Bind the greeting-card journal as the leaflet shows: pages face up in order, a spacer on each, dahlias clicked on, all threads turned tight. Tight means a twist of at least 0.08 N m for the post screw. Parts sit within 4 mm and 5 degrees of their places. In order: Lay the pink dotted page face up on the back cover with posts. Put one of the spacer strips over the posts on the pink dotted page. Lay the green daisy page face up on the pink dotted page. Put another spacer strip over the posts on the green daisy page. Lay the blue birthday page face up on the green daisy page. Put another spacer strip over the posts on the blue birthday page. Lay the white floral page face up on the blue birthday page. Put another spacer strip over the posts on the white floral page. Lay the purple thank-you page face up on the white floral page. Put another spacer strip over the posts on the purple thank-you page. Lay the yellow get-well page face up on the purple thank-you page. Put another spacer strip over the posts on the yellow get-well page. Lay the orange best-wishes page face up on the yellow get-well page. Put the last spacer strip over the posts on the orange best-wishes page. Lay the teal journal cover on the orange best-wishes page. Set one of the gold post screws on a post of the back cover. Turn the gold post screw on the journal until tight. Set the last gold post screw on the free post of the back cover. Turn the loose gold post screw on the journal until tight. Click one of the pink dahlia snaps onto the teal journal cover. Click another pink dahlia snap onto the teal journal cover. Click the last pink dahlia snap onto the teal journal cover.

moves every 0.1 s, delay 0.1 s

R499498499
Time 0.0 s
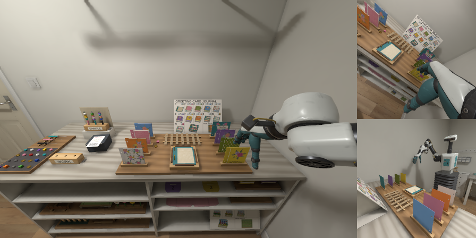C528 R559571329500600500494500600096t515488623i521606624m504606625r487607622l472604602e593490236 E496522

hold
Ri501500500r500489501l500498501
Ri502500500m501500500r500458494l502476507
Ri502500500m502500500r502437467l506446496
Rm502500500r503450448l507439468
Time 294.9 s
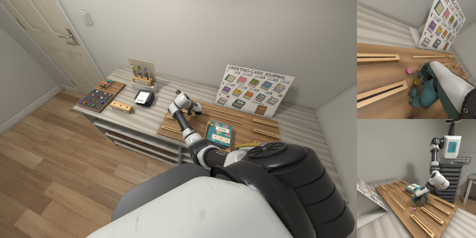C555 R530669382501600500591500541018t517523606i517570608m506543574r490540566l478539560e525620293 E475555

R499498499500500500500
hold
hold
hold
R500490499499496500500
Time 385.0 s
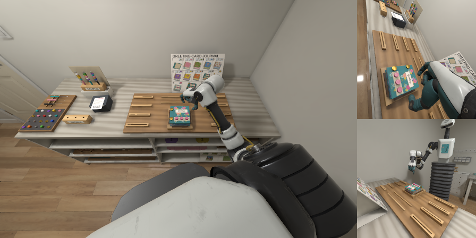C555 R516627365500600500430500571040t515510616i515585617m506544574r490540566l478539559e565618288 E475555

hold
hold
R499499500
hold
hold
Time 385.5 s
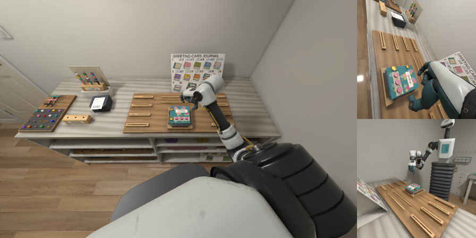C555 R516627366500600500430500571040t515510616i515585617m506544574r490540566l478539559e565618288 E475555

R499499499
hold
hold
hold
hold
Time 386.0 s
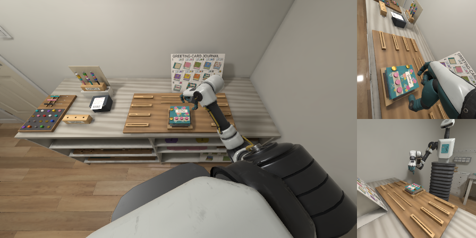C555 R516627366500600500430500571040t515510616i515585617m506544574r490540566l478539559e565618288 E475555

done
